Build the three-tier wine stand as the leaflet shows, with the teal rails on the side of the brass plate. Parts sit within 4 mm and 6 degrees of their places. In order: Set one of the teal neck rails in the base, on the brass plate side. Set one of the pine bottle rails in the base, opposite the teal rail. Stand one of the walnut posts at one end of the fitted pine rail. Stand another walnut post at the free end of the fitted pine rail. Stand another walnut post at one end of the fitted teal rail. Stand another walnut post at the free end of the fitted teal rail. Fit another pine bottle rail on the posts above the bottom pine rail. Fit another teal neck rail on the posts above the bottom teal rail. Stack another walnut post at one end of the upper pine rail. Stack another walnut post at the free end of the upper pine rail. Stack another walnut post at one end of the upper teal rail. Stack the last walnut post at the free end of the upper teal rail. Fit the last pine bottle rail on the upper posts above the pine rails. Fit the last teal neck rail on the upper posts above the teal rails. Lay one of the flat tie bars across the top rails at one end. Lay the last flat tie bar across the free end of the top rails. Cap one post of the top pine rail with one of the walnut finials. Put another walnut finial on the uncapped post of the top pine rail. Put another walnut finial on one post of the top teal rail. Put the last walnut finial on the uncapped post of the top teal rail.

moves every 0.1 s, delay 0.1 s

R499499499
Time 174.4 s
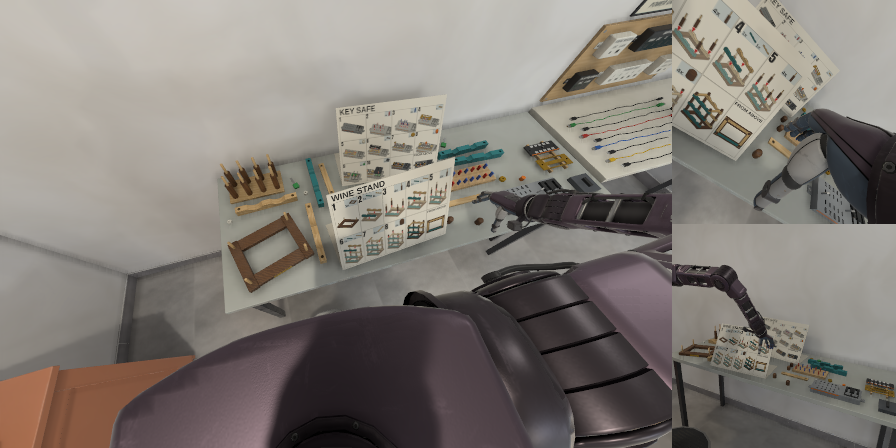C563 R614645331500600500476500597081t513490603i518589604m503590605r489590602l476588586e616548271

hold
Ri501500500r500491501l500498501
Rm501500500r500464495l502480506
R498500499i502500500m502500500r502447472l505455497
Rr502458456l506449473
Rr502482464l503470461
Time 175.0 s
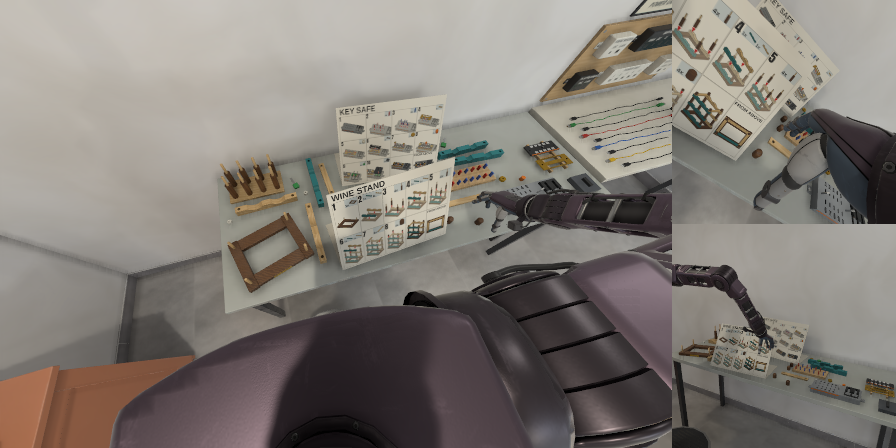C563 R615645331500600500476500597081t513490603i519589604m504590605r490551595l479564591e616548271

Rl502491469
Rl500500489
Rr500500496l500500496
R499499501r500500498l500500498
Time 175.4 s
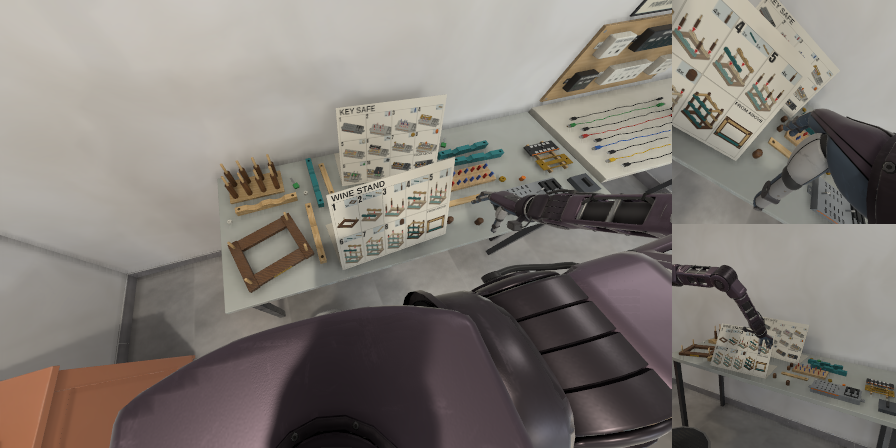C563 R614646331500600500476500597081t513489603i520589604m505590605r491533559l482532552e616548271

R500496509503502498500r500500498
R500491522506505497500
R500485538510508495500
R500479549511510495500
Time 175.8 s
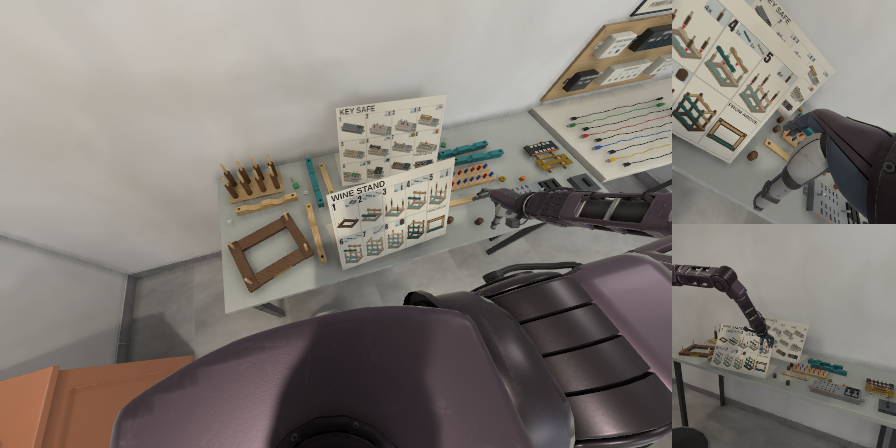C563 R615644335502600503479497598081t513489603i520589604m505590605r492533556l482532550e616549270

R498473555511512495500
R494467557508512497500
R486463554505510500500
R478460550502506504500
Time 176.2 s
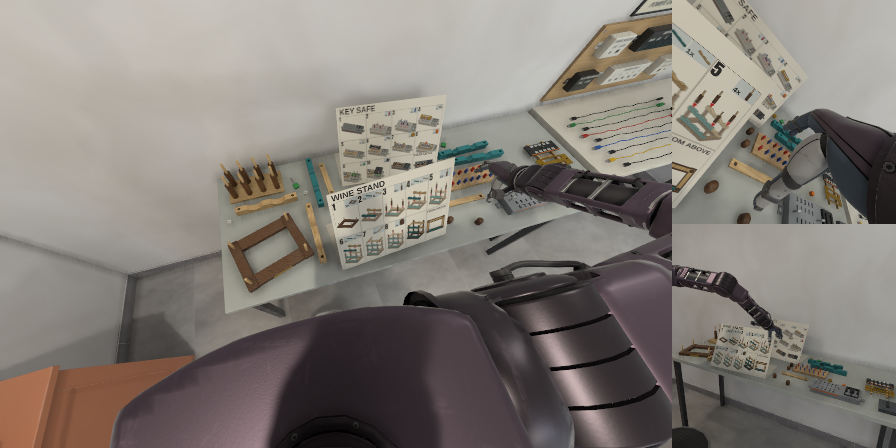C563 R615635355509598515493485599081t513489603i520589604m505590605r492533556l482532550e616556271

R471459542500502506500
R467460534499498507500e490511521
R468463525499496507500
R473470517499495506500
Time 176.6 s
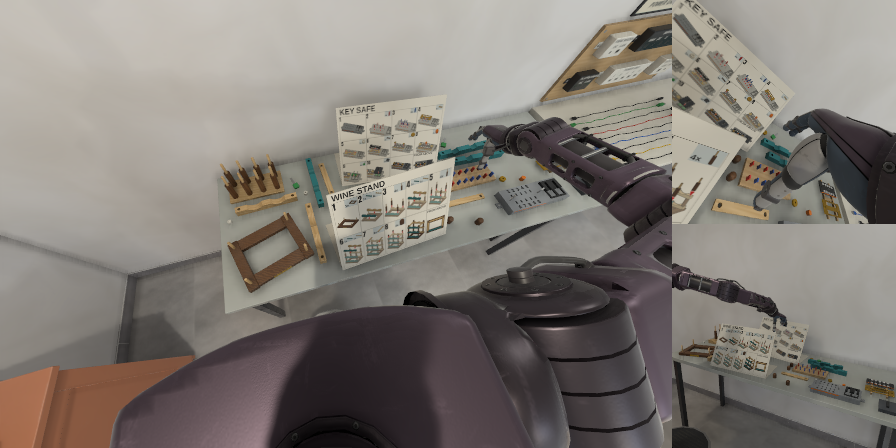C563 R605620372503599515498485599081t513489603i520589604m505590605r492533556l482532550e612563278

R482481509499496504500
R491491504
hold
hold
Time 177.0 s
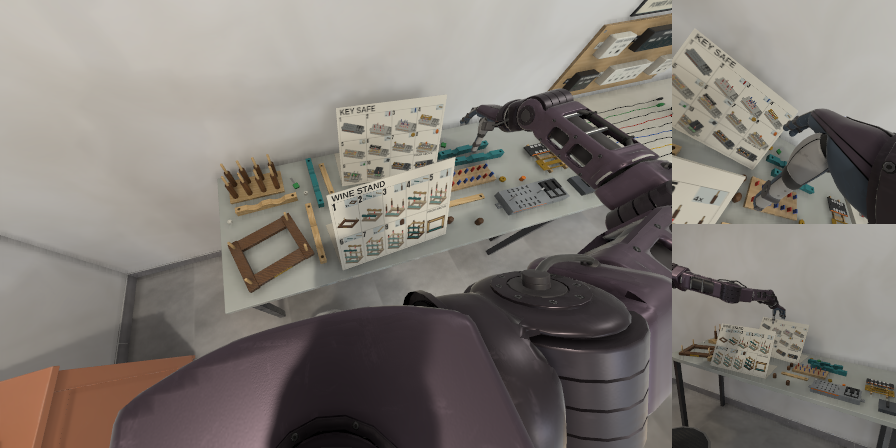C563 R597612377496599514494486599081t513489603i520589604m505590605r492533556l482532550e610564282

R499499499
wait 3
R498499498
hold
hold
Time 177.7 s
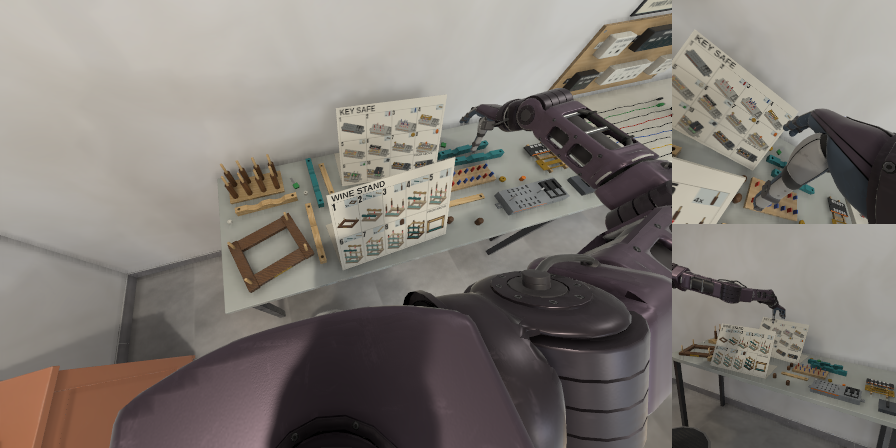C563 R597612376496599514494486599081t513489603i520589604m505590605r492533556l482532550e610564282

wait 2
B501497500
B504491501
B507483501
B511476501
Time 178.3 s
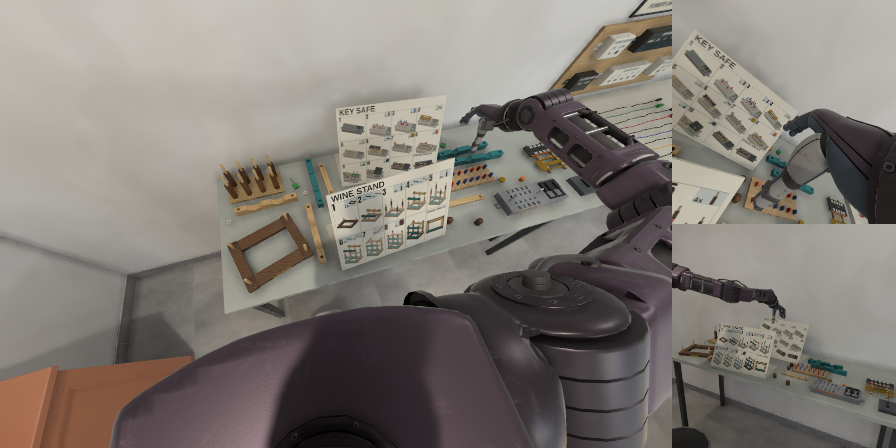C563 R597611377496599514494486599081t513489603i520589604m505590605r492533556l482532550e611564282

B514469501
B516463502
B518458503
B520452503
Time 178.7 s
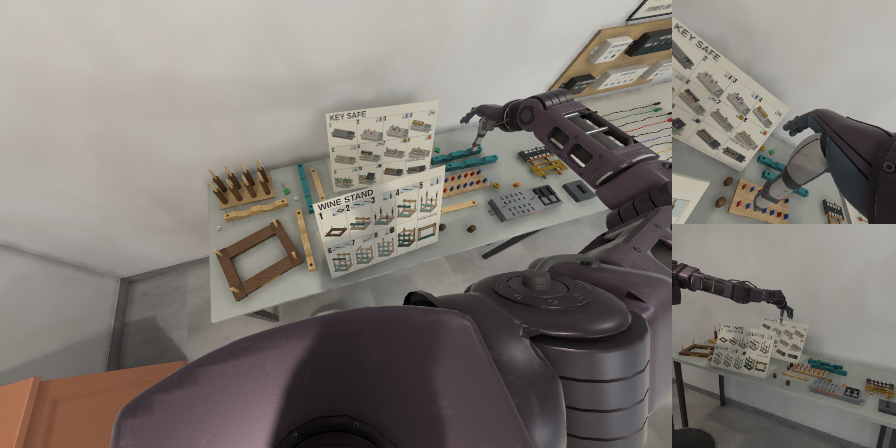C563 R597612376496599514494486599081t513489603i520589604m505590605r492533556l482532550e611564282

B522449503
B523446503
B525444503
B525442503
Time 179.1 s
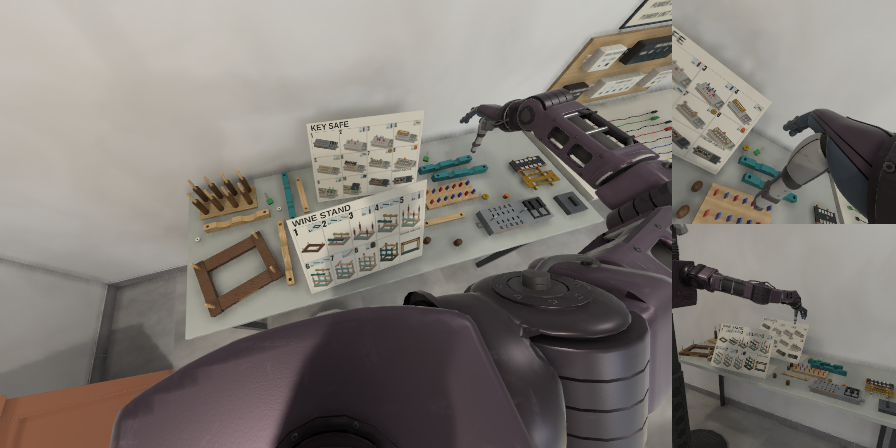C563 R597612376496599514494486599081t513489603i520589604m505590605r492533556l482532550e611564282

B525442503
B524443503
B524445503
B523447503
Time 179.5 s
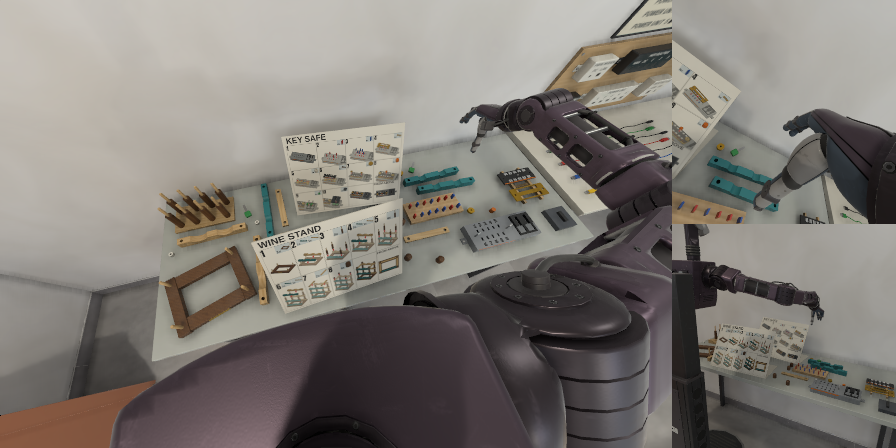C563 R597612376496599514494486599081t513489603i520589604m505590605r492533556l482532550e610563281

B522451503
B520455503
B517461502
B514467502
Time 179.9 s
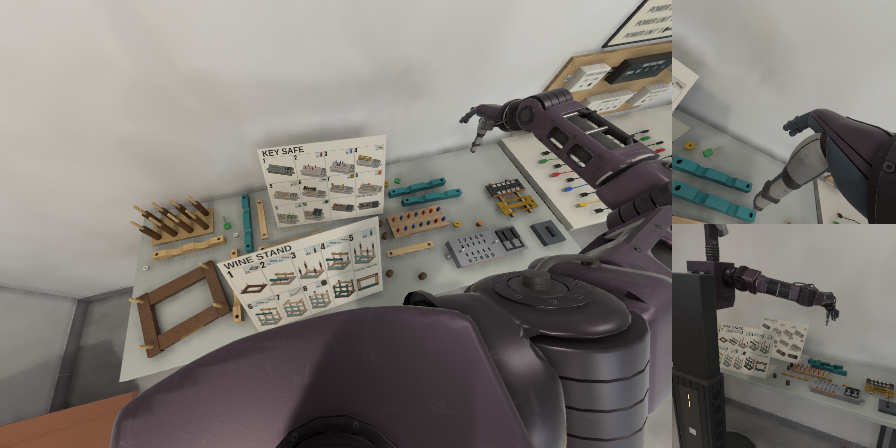C563 R597612376496599514494486599081t513489603i520589604m505590605r492533556l482532550e610563281

B511474502
B508480501
B506487500
hold
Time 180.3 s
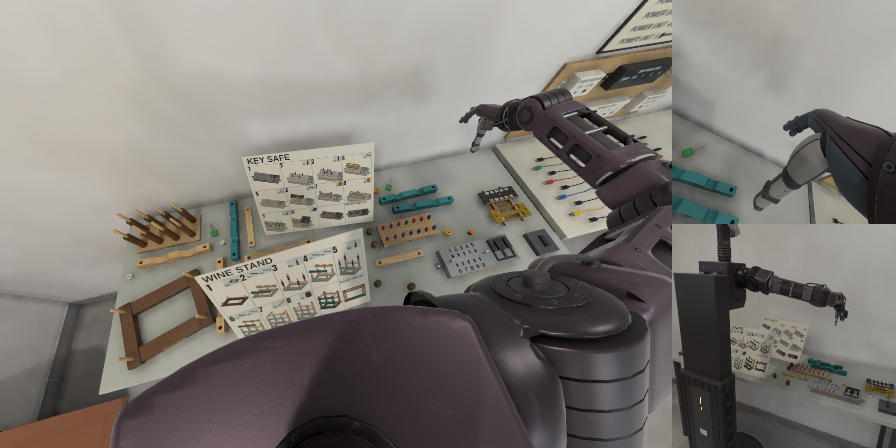C563 R596612376496599514494486599081t513489603i520589604m505590605r492533556l482532550e610563281

hold
hold
hold
hold
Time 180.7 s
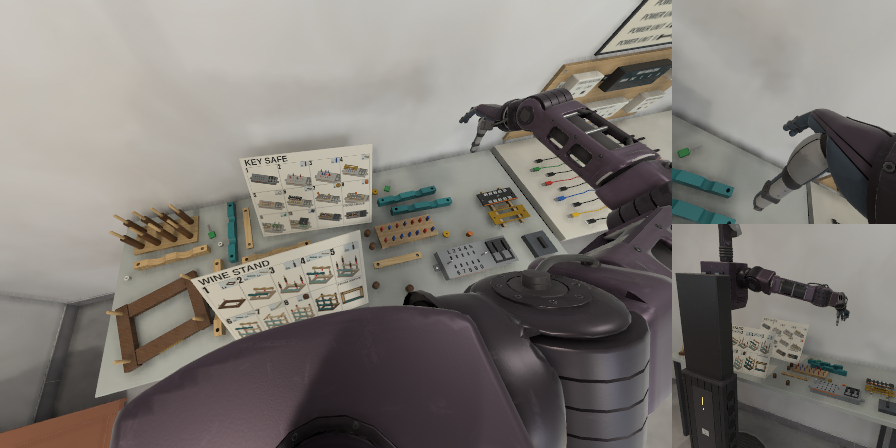C563 R597611376496599514494486599081t513489603i520589604m505590605r492533556l482532550e611563281

hold
hold
hold
hold
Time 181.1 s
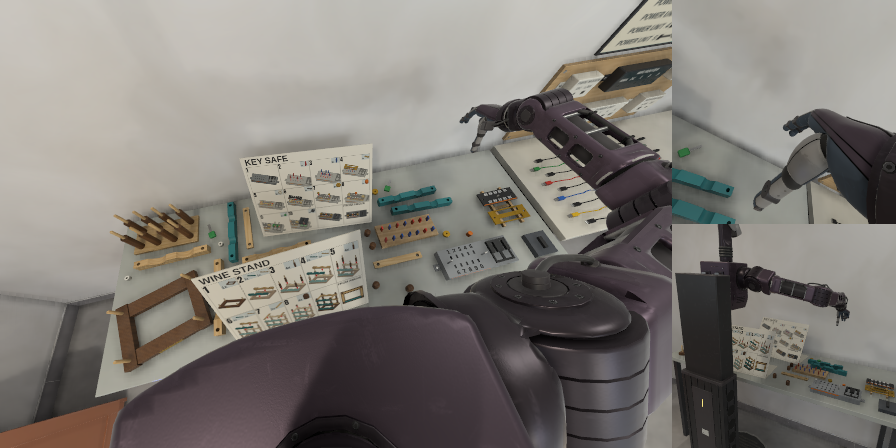C563 R597612376496599514494486599081t513489603i520589604m505590605r492533556l482532550e610563281

R499501499
R499506499e500507500
R499513499e500514500
R499520499e500521500
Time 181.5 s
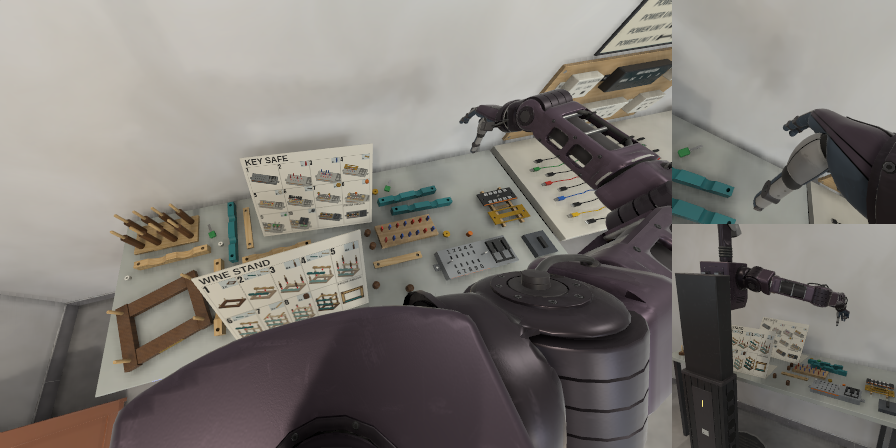C563 R597612376496599514494486599081t513489603i520589604m505590605r492533556l482532550e610564282

R499525500e499524501
R499527500e499525501
R499526499e499525500
R499522499e500522500
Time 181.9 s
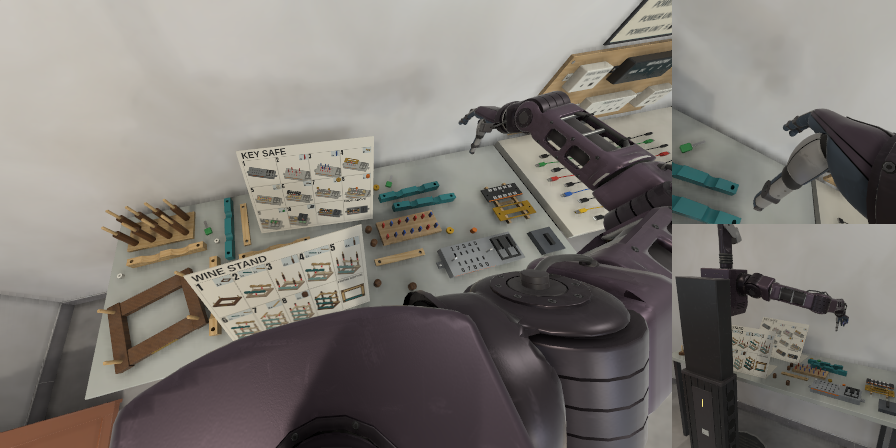C563 R597613376496599514494486599081t513489603i520589604m505590605r492533556l482532550e610564282

R499521499e500522500
R499521499e500522500
R499521499e500522500
R498519499e500521500
